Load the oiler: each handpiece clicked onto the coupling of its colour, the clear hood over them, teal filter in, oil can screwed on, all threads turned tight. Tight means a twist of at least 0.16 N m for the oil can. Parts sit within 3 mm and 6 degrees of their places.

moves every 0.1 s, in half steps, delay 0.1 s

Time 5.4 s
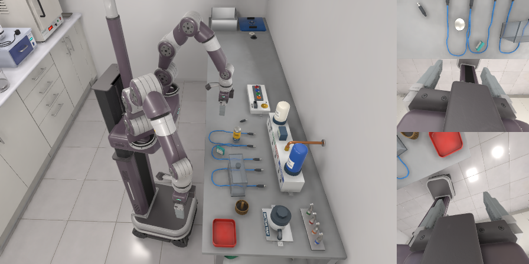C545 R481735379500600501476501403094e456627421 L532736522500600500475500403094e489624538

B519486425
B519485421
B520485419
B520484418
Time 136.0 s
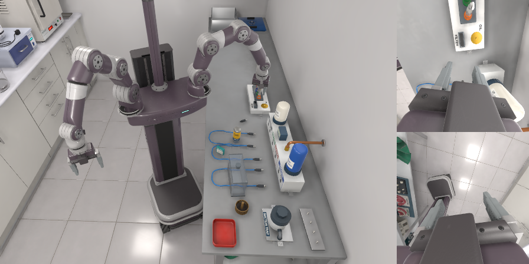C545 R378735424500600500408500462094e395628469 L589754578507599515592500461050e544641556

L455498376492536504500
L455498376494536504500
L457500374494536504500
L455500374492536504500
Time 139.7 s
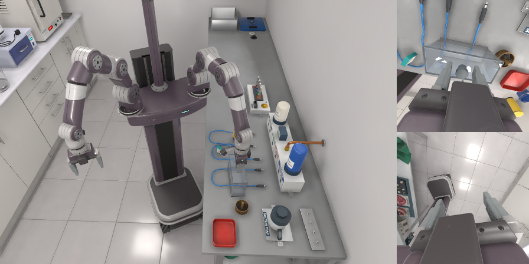C545 R378736424501600500408501462094e395628470 L545770452500600500504500400050e526657489

L499498502500500500460
L501498503
hold
hold
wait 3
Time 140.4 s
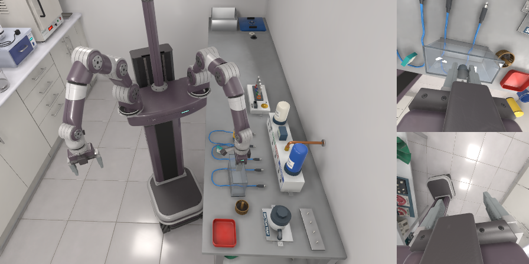C545 R378736424501600500408501462094e395628470 L545770452500600501504501400027e526657489

L501498504
hold
L501498504
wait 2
L501478503
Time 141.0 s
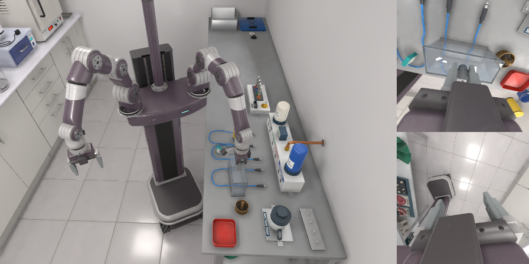C545 R378736424501600500408501462094e395628470 L545770452500600501504501400027e527657489

L501456503
L499426502
L499404504
L498392506
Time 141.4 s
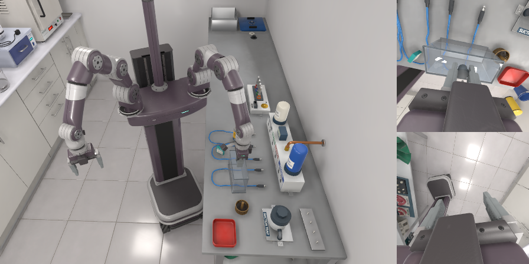C545 R378736424501600500408501462094e395628470 L545757453500600500504500400027e524647494

L498390508
L492392516
L487398525
L484418535
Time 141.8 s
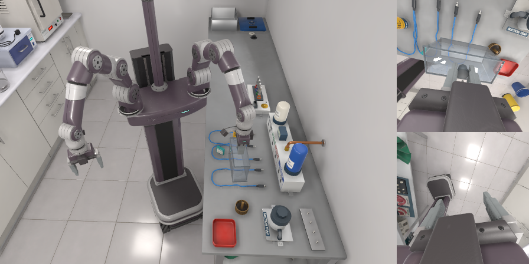C545 R378736424501600500408501462094e395628469 L544738455500600500504500400027e520637501

L480440542500500500500
L481466540
L486484531
L492496518
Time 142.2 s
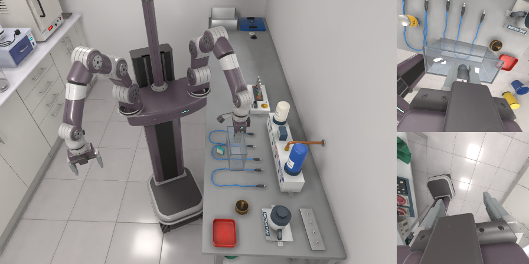C545 R378736424501600500408501462094e395628469 L540727462500600500504500400027e514628512

L498498508
hold
hold
B499500500
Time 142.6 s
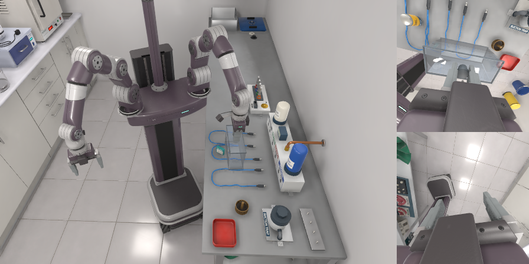C545 R378736423501600500408501462094e395628469 L540727463500600500504500400027e514628512

B492504500
B479510499
B465517499
B455522499
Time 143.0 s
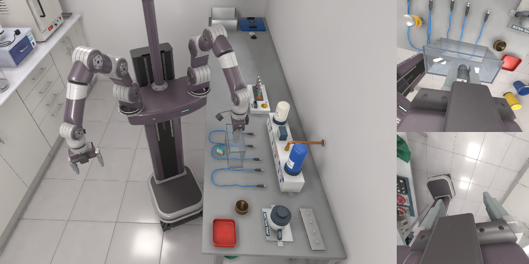C545 R378736430501600501408501462094e395627479 L540728470500600501504501400027e514627521

B449525499
B449525499
B455521499
B466516499
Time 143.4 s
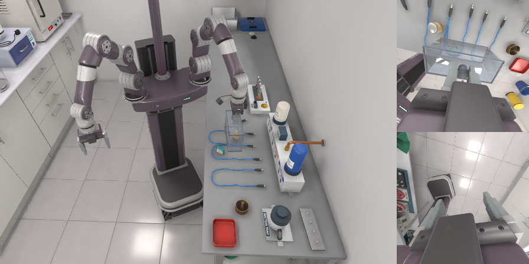C545 R379735454501600500408500462094e396627496 L541727493500600500503500400027e516627538

B480510499
hold
hold
hold
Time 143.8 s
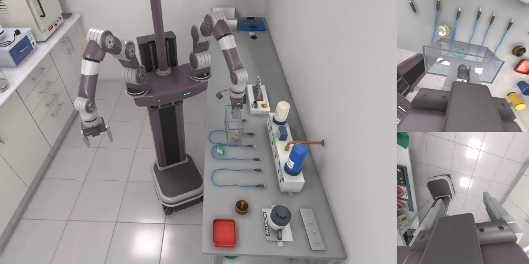C545 R379735462501600500407500462094e397628507 L542727500500600500503500400027e516628548

hold
hold
hold
hold
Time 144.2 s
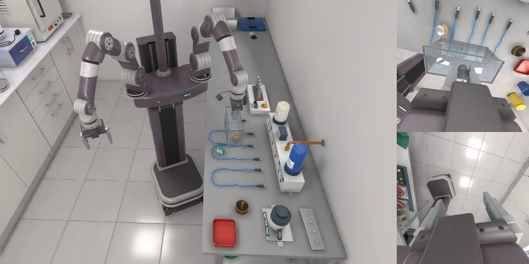C545 R379735461501600500407501462094e397628507 L541727500500600500503500400027e516628549

hold
hold
hold
L509496524
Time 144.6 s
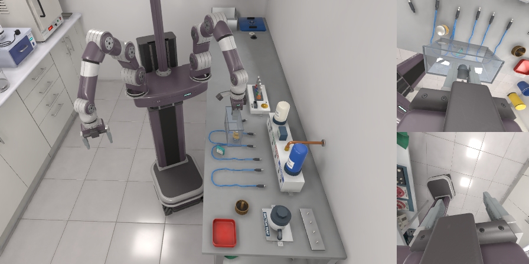C545 R379736461501600500407501462094e397628507 L542727499500600500503500400027e516628548

L520496549
L533496574
L542496592
L546498604502502501500
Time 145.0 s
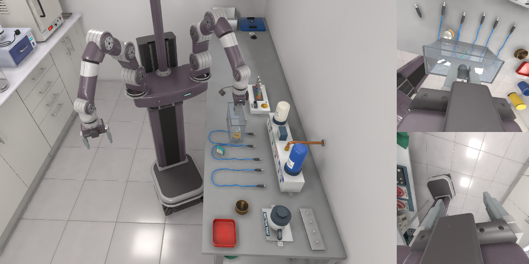C545 R379736461501600500407501462094e397628507 L546727510500600500503500400027e517626554

Re500502500 L549498607e508482545
L549498607e508484545
Re502502501 L549498609501502498500e510482539
L548498610
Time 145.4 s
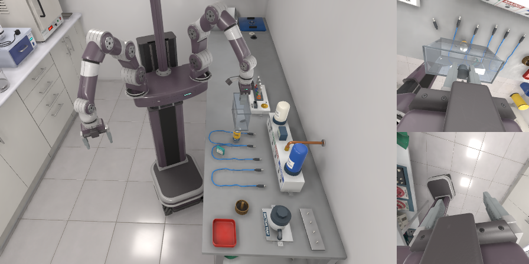C545 R379736461501600501407501462094e397628507 L557727534499600499502499400027e518622566

L549496609
L550496609503502499500
L551496607
L549498607502502501500
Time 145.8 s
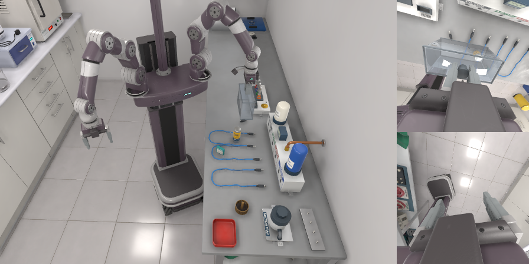C545 R379736461501600500407501462094e397628507 L566727554500600499500499400027e520621572

L549498607
L551498607503502499500
L551498607
L549498609503502499500
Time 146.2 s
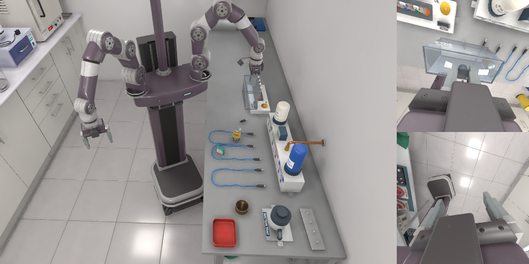C545 R379736461501600500407501462094e397628507 L576727576500600500499500400027e525622578

L549496609
L550496609
L551498607501502498500
L549498607
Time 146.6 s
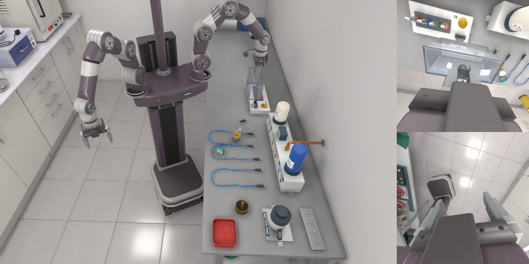C545 R379735461501600500407501462094e397628507 L586727598500600500498500400027e533625587

L551496607
L549498607502502501500
L548498604
L543498592
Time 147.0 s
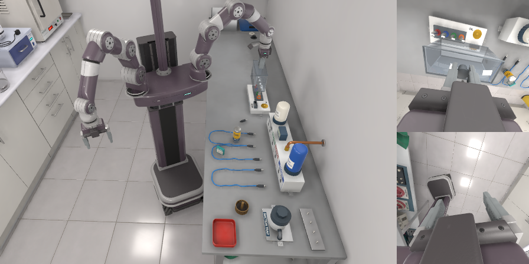C545 R380735461501600500407501462094e397628507 L597727623499600499496499400027e544633600

L536498577
L526498557
L517498537
L509498518
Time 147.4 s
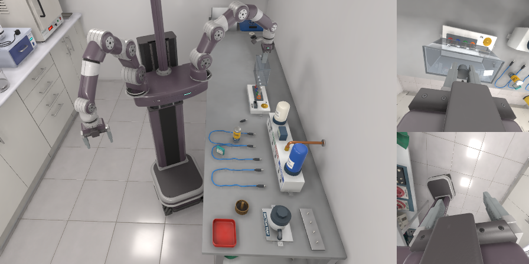C545 R380735461501600500407501462094e397628507 L603727635499600500496500400027e548637606

hold
L498496499
hold
hold
hold
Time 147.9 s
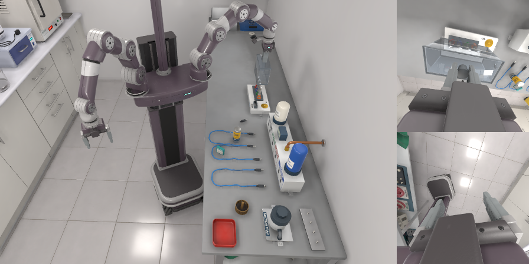C545 R380735461500600500407501462094e397628507 L603727637500600500496500400027e550637608

hold
L496496499
hold
L497496497
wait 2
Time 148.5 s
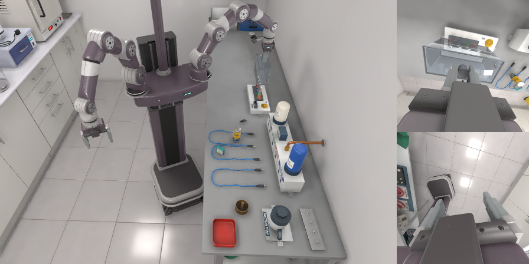C545 R380735461500600500407501462094e397628507 L603727636500600500496500400027e550637607

hold
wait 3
L500514500
L504534501
L502560501
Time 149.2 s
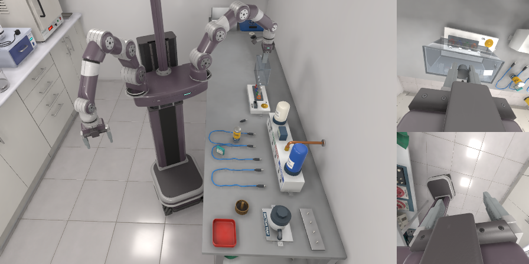C545 R379735461501600500407501462094e397628507 L604731636499600500496500400027e551639608

L502574501
L497582501
L497578501
L497568501
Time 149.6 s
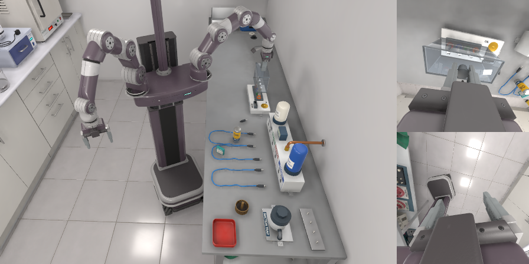C545 R380735461501600500407501462094e397628507 L604748637499600500496500400027e556648611

L497552501
L496538501
L496524499
L498510499
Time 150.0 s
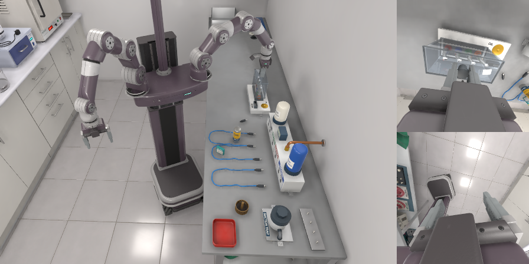C545 R380735461500600500407501462094e397628507 L604757637499600500496500400027e559653613

hold
hold
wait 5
L496498499
L494500498
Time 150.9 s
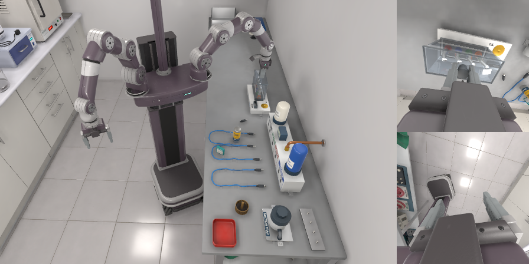C545 R380735461500600500407501462094e397628507 L604758637499600500496500400027e559654613

L494504498
L496506499
L496508499
L498506499
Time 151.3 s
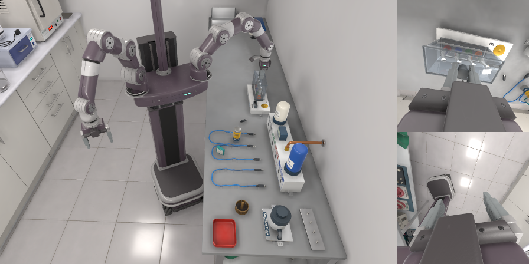C545 R380735461500600500407501462094e397628507 L603760637499600500496500400027e559655613

L498506499
L498508499
L499508497
L498496499
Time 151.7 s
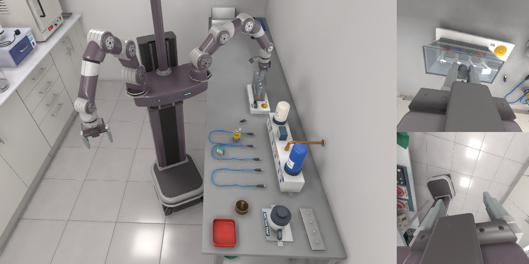C545 R380735461501600500407501462094e397628507 L604762637500600501497501400027e560656613

hold
hold
hold
hold
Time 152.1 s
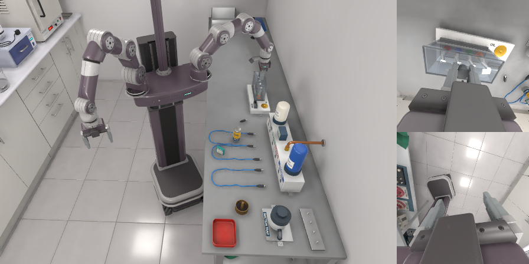C545 R380735461500600500407500462094e397628507 L604761637499600500497500400027e560656613

hold
L496498499500500500515
hold
L499498497
L499484497501502498500
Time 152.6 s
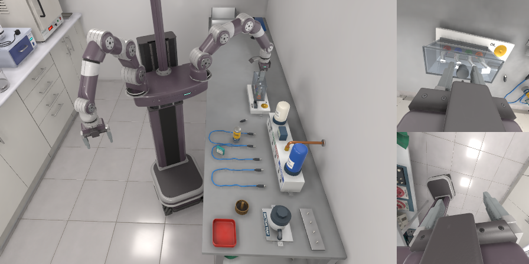C545 R380735461501600500407501462094e397628507 L603761637499600500496500400042e560656613

L499464497501502498492
L490444480500502500500
L481432449500504500500
L468442418500508500500
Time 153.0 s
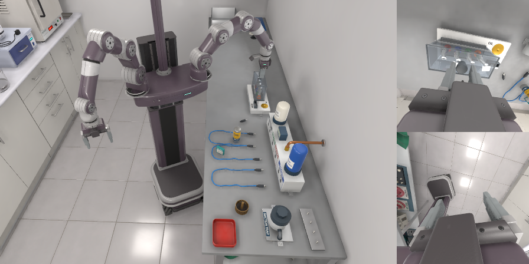C545 R380735461500600500407500462094e397628507 L603753634500600500495500400034e556647609

L458458396500510500500
L452476383497510501500
L450488383497510501500
L448494384497510501500
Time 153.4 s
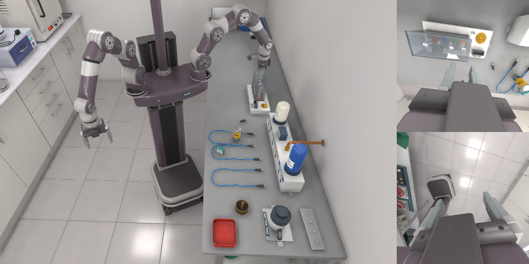C545 R379736461500600500407500462094e397628507 L595746612501600501488501401034e549636596

L445498385499512502500
L443498385499512502500
L441500386497514501500
L438500387497514501500
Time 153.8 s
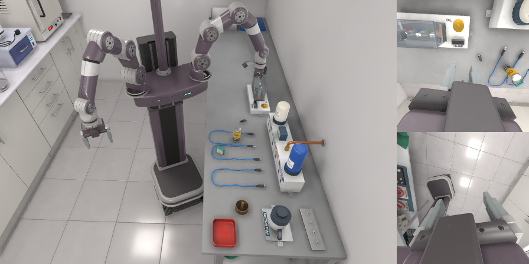C545 R380735461500600500407500462094e397628507 L584745588500600501480501402034e543630583

L436500386497514501500
L436498388497514501500
L433498390497514501500
L432500393497514501500
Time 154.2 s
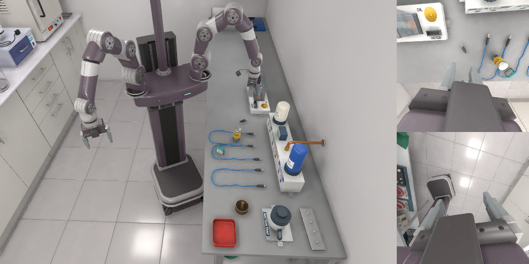C545 R379736461500600500407500462094e397628507 L572745565501600501470501405034e536628571

L429500395497514501500
L429500395497514501500
L427500394497514501500
L427500396497514501500
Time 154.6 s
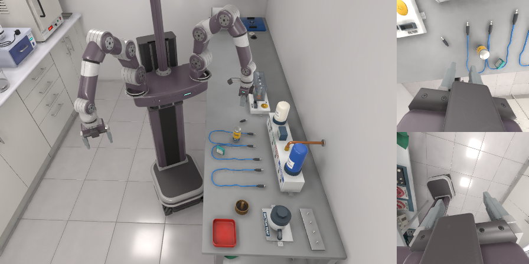C545 R379736461500600500407500462094e397628507 L559745545501600502462502408034e531627562

L424502397497514503500
L424512399497512503500
L424526404496512501500
L430548412496512501500
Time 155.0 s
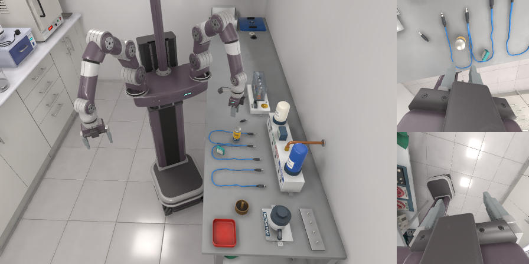C545 R379736461500600500407501462094e397628507 L544747524501600501453502412034e523628550

L436568420497512501500
L449588437497510503500
L462598456497510503500
L476594475497508501500
